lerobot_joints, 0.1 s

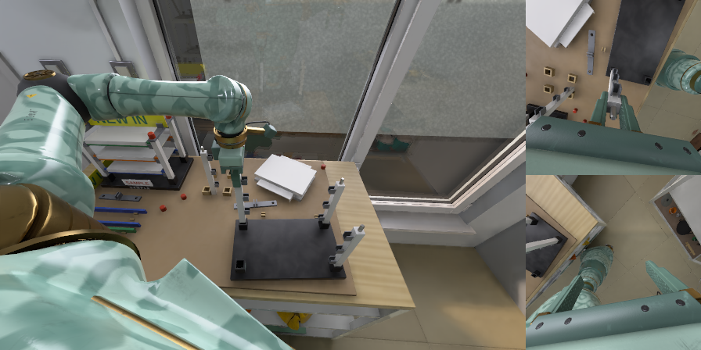R joints 136 68 -110 127 156 -121 98, 324 -297 411, 0 0 -100, 0 -100 0, 110. L joints 100 70 -97 128 125 -107 37, 352 301 275, 0 1 -100, -81 -58 -1, 20. Torso joints 451. Base. Head 34 45. Camera 100 46 641, 58 40 -71, 57 -82 0
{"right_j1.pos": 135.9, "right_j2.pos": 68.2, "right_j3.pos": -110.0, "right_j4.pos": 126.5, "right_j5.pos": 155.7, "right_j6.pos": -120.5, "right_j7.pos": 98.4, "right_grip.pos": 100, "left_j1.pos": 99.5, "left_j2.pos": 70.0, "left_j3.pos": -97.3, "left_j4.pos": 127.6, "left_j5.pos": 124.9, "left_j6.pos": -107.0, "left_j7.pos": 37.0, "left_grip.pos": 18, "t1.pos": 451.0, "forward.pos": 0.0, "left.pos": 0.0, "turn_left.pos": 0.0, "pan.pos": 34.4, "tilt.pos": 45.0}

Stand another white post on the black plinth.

{"right_j1.pos": 135.9, "right_j2.pos": 68.2, "right_j3.pos": -110.0, "right_j4.pos": 126.6, "right_j5.pos": 155.7, "right_j6.pos": -120.5, "right_j7.pos": 98.4, "right_grip.pos": 100, "left_j1.pos": 98.6, "left_j2.pos": 70.2, "left_j3.pos": -97.4, "left_j4.pos": 127.7, "left_j5.pos": 123.7, "left_j6.pos": -106.3, "left_j7.pos": 36.6, "left_grip.pos": 0, "t1.pos": 451.1, "forward.pos": 0.0, "left.pos": -0.1, "turn_left.pos": 0.0, "pan.pos": 34.4, "tilt.pos": 45.0}
